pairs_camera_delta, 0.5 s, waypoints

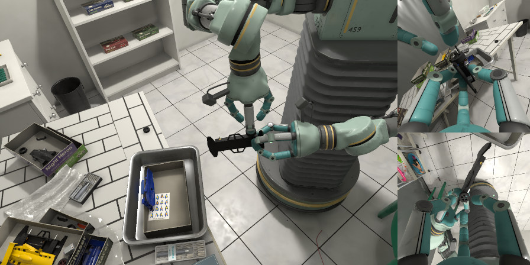R 124 -29 610, 21 66 72, 9 -74 66, 36, tips 0 -26 146, 22 13 147, -23 13 146. L 146 24 655, -97 7 25, 12 -73 67, 6, tips 0 18 146, 5 -5 142, -7 -5 142. Camera 1468, -8 -67 -74

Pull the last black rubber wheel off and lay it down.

R: position x=+0 y=+3 z=+3 rotation rx=+0.1 ry=+0.2 rz=+0.1 thumb thumb_x=+0 thumb_y=+0 thumb_z=+0 index index_x=+0 index_y=+0 index_z=+0 middle middle_x=+1 middle_y=-1 middle_z=+0 | L: position x=-1 y=+0 z=+0 rotation rx=+0.5 ry=+0.0 rz=-0.1 grip=-6 thumb thumb_x=+0 thumb_y=-18 thumb_z=-9 index index_x=-10 index_y=+13 index_z=-10 middle middle_x=+10 middle_y=+12 middle_z=-10
